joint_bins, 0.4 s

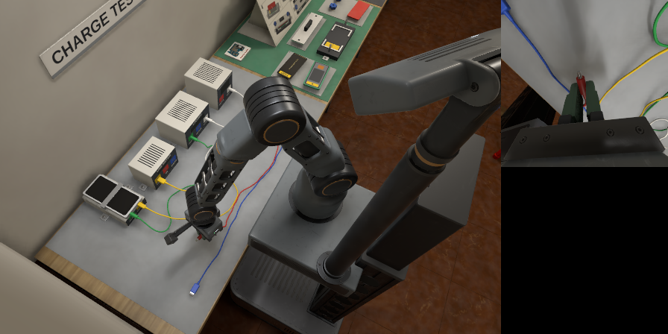R joints -43 26 132 1 21 -33, 301 225 61, 1 1 -100, 97 -26 0, 9. Torso joints 541. Base. Camera 41 520 1050, 22 -48 -85, -88 -47 4

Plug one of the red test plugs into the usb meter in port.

172 118 130 129 138 168 0 128 128 128 128
